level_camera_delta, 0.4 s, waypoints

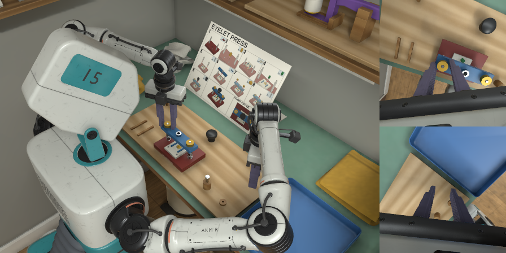R 189 908 726, 0 100 1, -33 0 -94, 38. L -84 916 977, 0 100 1, 93 0 -36, 34. Base. Camera 1031, 0 69 72, 100 1 0

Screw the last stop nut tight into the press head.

R500501500 L500500500500423499500 B500500500
